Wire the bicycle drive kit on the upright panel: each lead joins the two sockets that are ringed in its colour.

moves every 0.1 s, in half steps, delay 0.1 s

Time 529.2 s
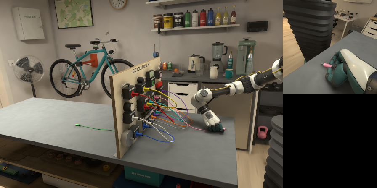C517 R608643511548587502504500400001t518535605i519557607m507543566r490540559l479540553e657582538

R501478497t501510496i502490495m500501498
R501464497t500507497i500492496m500501498r499501498l500501499
R497454502503504501500t500504499i499495498
R484448508506512499500m500501499
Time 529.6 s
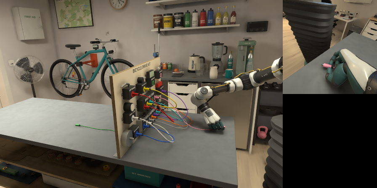C517 R608638512548587502504500400001t518535606i519556608m507544563r490542557l479541552e656577540

R473450516511522498500r500501499
R462458523514530496500t501505498i501495497
R458468527519536496500
R456472528519538496500
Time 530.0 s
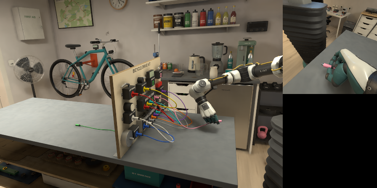C517 R602630515550587501488508401002t518534606i518557608m507545563r490543556l478541551e654566544

R457474530520536498500
R457476530518536499500
R457476530518536499500
R460476531518538499500
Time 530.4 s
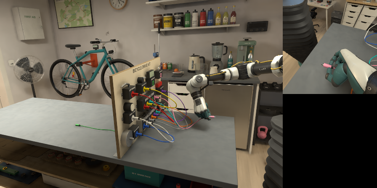C517 R593625521552585499464521409002t518534606i519556608m507545563r490543556l478541551e652562545

R462478530518536499500
R462478530518536499500
R462478530516536500500
R463478532516538500500
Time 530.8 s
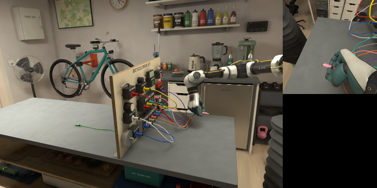C517 R585621528552585496443531424002t518534606i519556608m507545563r490543556l478541551e651561545

R465478530516538500500
R465478530517538501500
R466476529517536501500
R466476529515538502500
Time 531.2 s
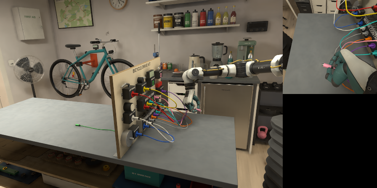C517 R578618534551586492426539445002t518534606i519556608m507545563r490543556l478541551e650560545

R467476527515538502500
R467476527516538504500
R468476524515536505500
R468478521515538505500
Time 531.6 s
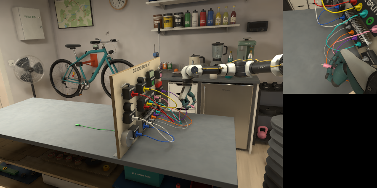C517 R571614540547588488414542470002t518534606i519556608m507545563r490543556l478541551e649559545

R470478520513538506500
R469478518514538508500
R468476517515536510500
R468480512513536511500
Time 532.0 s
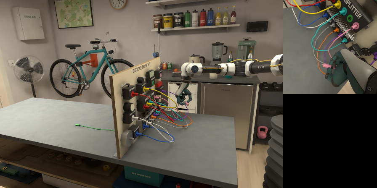C517 R564610544539591485408539497002t518534606i519556608m507545563r490543556l478541551e648559545

R468482510512536512500
R470484509512538512500
R472484508512538512500
R472486508511538514500
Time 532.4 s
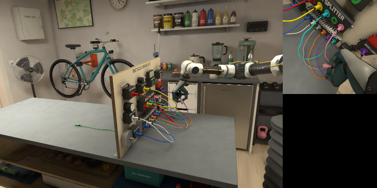C517 R557607547528595484408531524002t518534606i519556608m507545563r490543556l478541551e647562544

R475488508511536514500
R477490509511536514500
R479488508511536514500
R482488509510536517500
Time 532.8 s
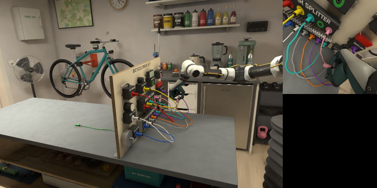C517 R552605549515598485415520548002t518534606i519556608m507545563r490543556l478541551e646567542

R485488509510536517500
R486486511510534517500
R487486510510534517500
R489482509510534517500
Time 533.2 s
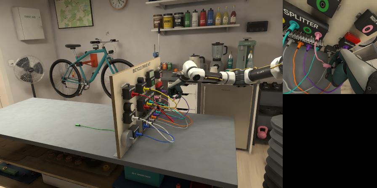C517 R548603551500600490427507568002t518534606i519556608m507545563r490543556l478541551e645572540

R492480510511536519500
R495478510511536519500
R497476511510534520500
R498472513510534520500t502505498
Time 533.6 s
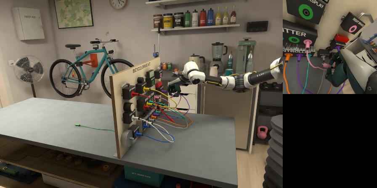C517 R545600554486599499446493584002t518534606i519556608m507545563r490543556l478541551e643579536

R501470513511534519500
R504468514511536519500
R507462515511534519500t500507497i501493497
R508460514510534517500t500506497i501495497
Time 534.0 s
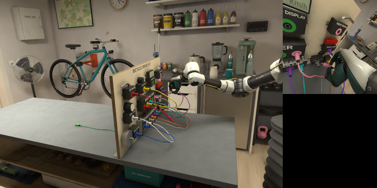C517 R545594558474596510469481593002t519534606i519556608m507545563r490543556l478541551e641585532

R510456513510534517500t500505498
R512454512510536517500
R513450513511536519500
R514448512510536517500
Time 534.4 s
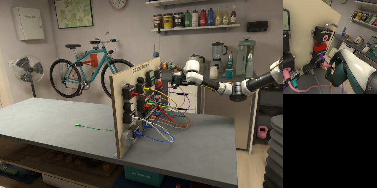C517 R546586561466591524494473596002t519534606i519556608m507545563r490543556l478541551e635589527

R519446512510536517500
R521442511509536515500
R522440510507538515500
R523438507504538514500
